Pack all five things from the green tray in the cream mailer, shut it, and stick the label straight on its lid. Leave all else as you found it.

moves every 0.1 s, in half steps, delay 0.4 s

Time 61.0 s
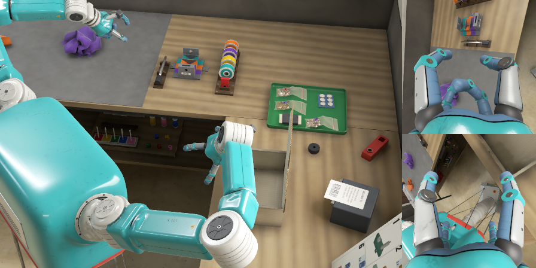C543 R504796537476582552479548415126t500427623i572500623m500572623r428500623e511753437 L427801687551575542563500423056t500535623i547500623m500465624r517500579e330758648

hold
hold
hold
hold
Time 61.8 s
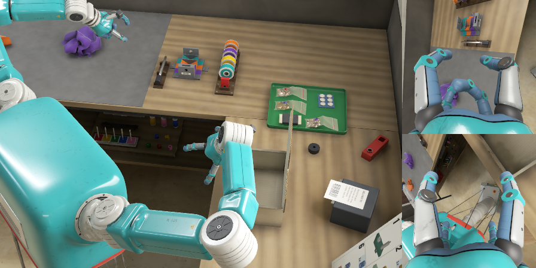C543 R504796537476582552479548415126t500427623i572500623m500572623r428500623e511753437 L427801687551575542563500423056t500535623i547500623m500465624r517500579e330758648

Rt500502500i498500500m500498500r502500500 B500500501
R490488493t500511500i489500500m500489500r511500500
R480476487t500512500i488500500m500488500r512500500 L496498499
R467464480t500511500i489500500m500489500r511500500 L494498500
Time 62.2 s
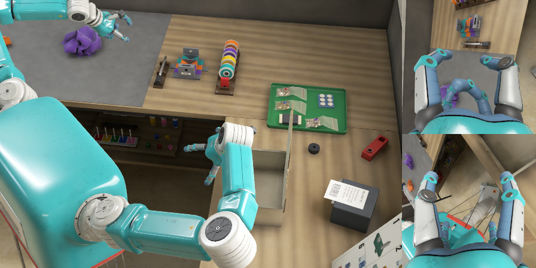C543 R505796536477582553478548415126t500427623i572500623m500572623r428500623e509753435 L430801687551576541562500422056t500535623i547500623m500465624r517500579e332758649

R461456474500498500500t500507499i490500499m500490499r510500499 L494498500
R466462475t500506500i489500500m500489500r511500500
R474472481t500505500i489500500m500489500r511500500 L498496499
R486484487t500506500i488500500m500488500r512500500 L499496498
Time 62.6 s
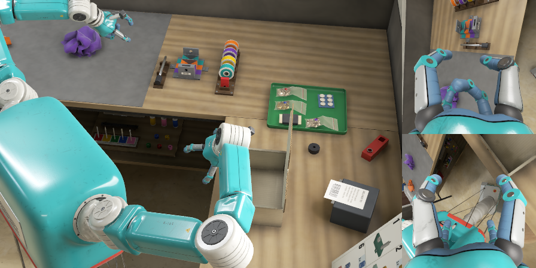C543 R502793534477582553478548415111t500438624i562500624m500562624r438500624e507752433 L429801687551575541562500421056t500535623i547500623m500465624r517500579e331758649

Rt500507500i489500500m500489500r511500500 L502496499
R498498499t500508500i489500500m500489500r511500500 L504498499
R498498499500502500500t500508500i488500500m500488500r512500500
Rt500508500i488500500m500488500r512500500 L501498498
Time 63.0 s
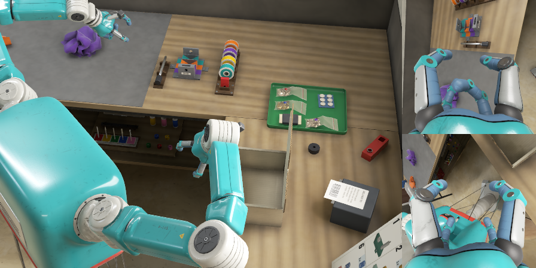C543 R496786530476582553479548415092t500445623i550500623m500550623r450500623e505751430 L428801687551575541562500422056t500535623i547500623m500465624r517500579e331758648

R499498498t500508500i488500500m500488500r512500500 L499496498
Rt500512500i487500500m500487500r513500500
Rt500512500i489500500m500489500r511500500
Rt500512500i494500500m500494500r506500500
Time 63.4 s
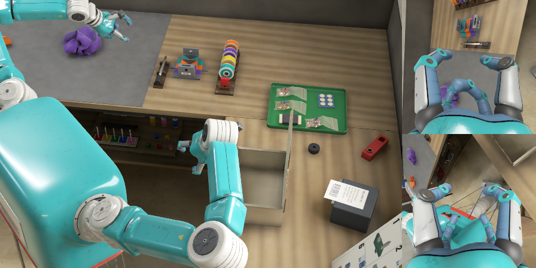C543 R495786530476582553478548415070t500454623i538500623m500538623r462500623e505751430 L429801687551575541562500422056t500535623i547500623m500465624r517500579e331758648

Rt500513500i496500500m500496500r504500500
Rt500504499i493500498m500493498r507500498 B507500500
Rt500513494i478500489m500478489r522500489 B521500500
Rt500503499i496500499m500496499r504500499 B536500500
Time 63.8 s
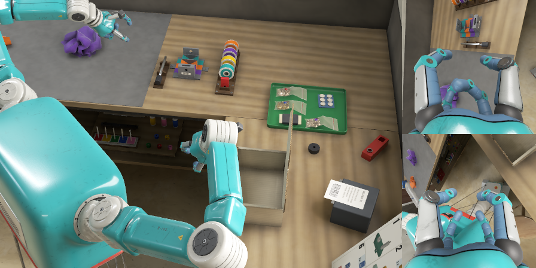C543 R495786530477582553478548415044t500467623i525500624m500525624r475500624e505752430 L429801687551576541562500422056t500535623i547500623m500465624r517500579e331758648

Rt500512496i487500494m500487494r513500494 B547500500
Rt500496503i512500505m500511505r488500505 B553500500
Rt500498503 B556500500
Rt500495503 B553500500
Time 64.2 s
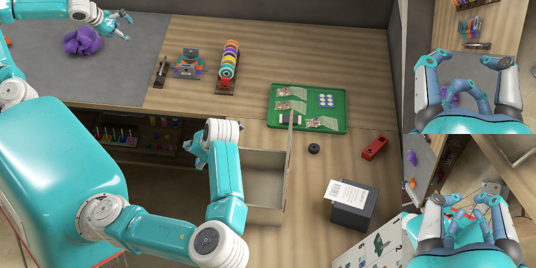C543 R499786533477582553478549415021t500479621i512500619m500512619r488500619e512752435 L433800690552575541562500422056t500535623i547500623m500465624r517500579e338758654

Ri506500502m500506502r494500502 B545500500
B533500500
B518500499
B506500496
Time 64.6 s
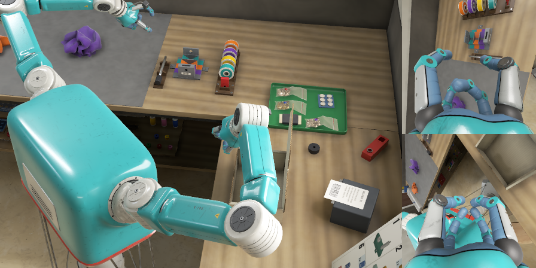C543 R519786547477582553478548415025t500479623i518500622m500518622r482500622e530751448 L452801704551575541562500422056t500535623i547500623m500465624r517500579e356758667

B501500488
B501500477
R502498499 L504500501 B502500465
B502499456
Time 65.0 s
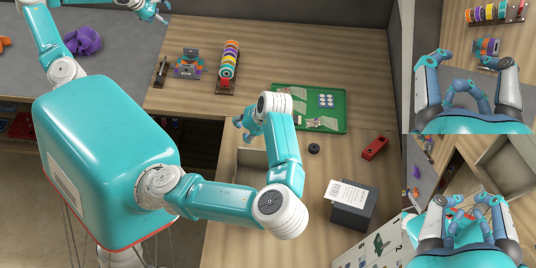C543 R528786554476582553478548415029t500478623i522500623m500521623r478500623e538752454 L461801711551576541563500422056t500535623i547500623m500465624r517500579e363758672

L502498499 B502498448
B502496443
L502498499 B503495436
R501498498 B504493430
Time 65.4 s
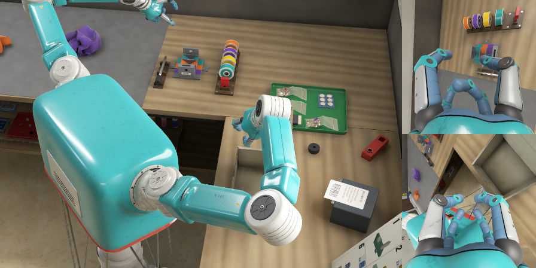C543 R529786548480582554472548417030t500478623i522500623m500521623r478500623e529752446 L473801709554575537557500418056t500535623i547500623m500465624r517500579e375758679

B504492426
B505490426
B504488427
L501498498 B503486429
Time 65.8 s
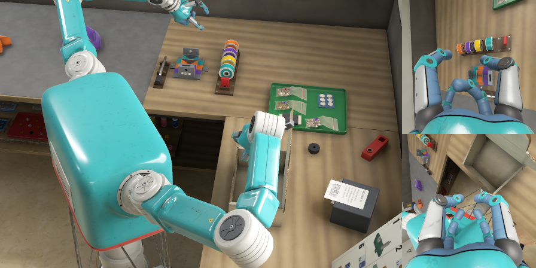C543 R528786532490582557458548423030t500478623i522500623m500521623r478500623e509752431 L502801701560575527541500409056t500535623i547500623m500465624r517500579e402758689

B503484429
B502481430
B501480435
B501478438
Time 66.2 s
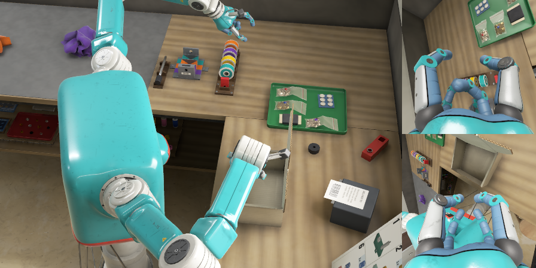C543 R524786512504582558441548435030t500478623i522500623m500521623r478500623e482752418 L539801682564576512519500402056t500535623i547500623m500465624r517500579e439758695

B501475444
B500473454
B499472460
R499498502 B499470465
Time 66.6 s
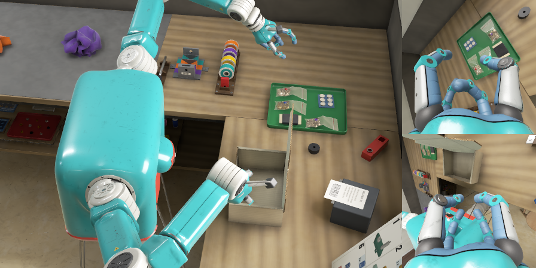C543 R516786495517582555428548450030t500478623i522500623m500521623r478500623e454752413 L569801657566576497496500400056t500535623i547500623m500465624r517500579e475758692

B500469469
L498498501 B500468476
B500467487
hold
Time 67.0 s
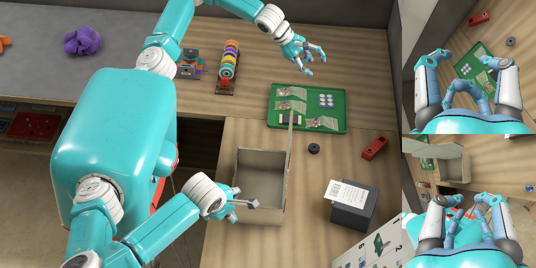C543 R509786485524582552422548461030t500478623i522500623m500521623r478500623e438752413 L585801638564576488482500402056t500535623i547500623m500465624r517500579e494758687

hold
hold
L498496501
hold
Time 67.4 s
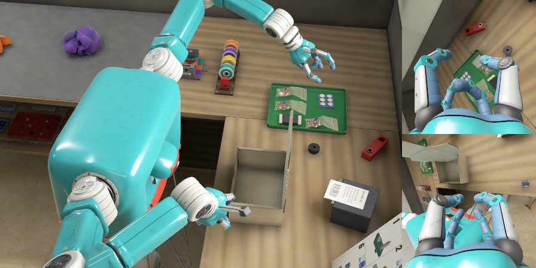C543 R507786483527582551420548464030t500478623i522500623m500521623r478500623e434752413 L589801633564576485478500403056t500535623i547500623m500465624r517500579e498758685

hold
hold
hold
L498498501
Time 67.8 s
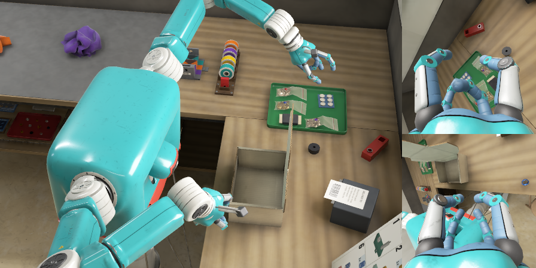C543 R506786482527582551420548465030t500478623i522500623m500521623r478500623e432752413 L589801631564576485477500403056t500535623i547500623m500465624r517500579e499758685

B500500500
L501510510
L505530524500500500500
R506498505500498500500 L514556554500494500500
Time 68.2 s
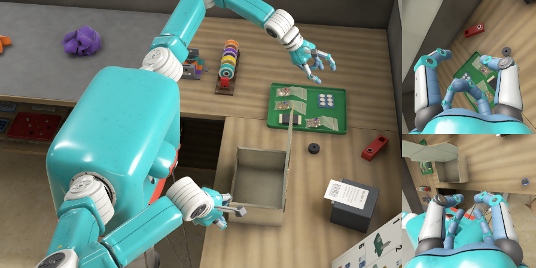C543 R505786482527582551420548465030t500478623i522500623m500521623r478500623e432752414 L589801631564576485476500403056t500535623i547500623m500465624r517500579e499758685

L516574570500492500500
L513578573
R491496498 L515574566499498498500
R495498497 L521576567500496500500
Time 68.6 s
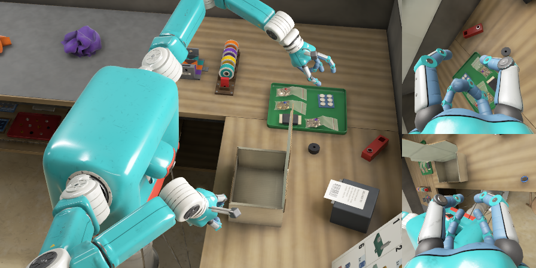C543 R504786482528582551419549466030t500478623i522500623m500521623r478500623e431752414 L590805634564576484476500403056t500535623i547500623m500465624r517500579e498760686

R499500498500502500500 L524578568
L521574567500496500500
R496496499 L519574565
L517566551500496500500
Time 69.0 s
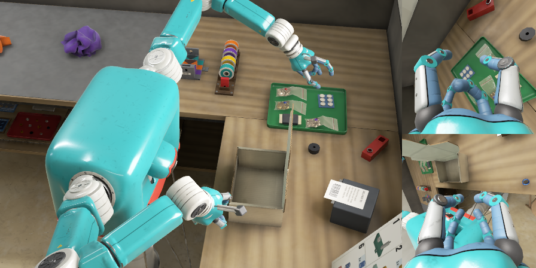C543 R505786482527582551420549465030t500478623i522500623m500521623r478500623e432752414 L594822650565575487481500402056t500535623i547500623m500465624r517500579e498762687

L515552531502496499500
L510530514
hold
hold
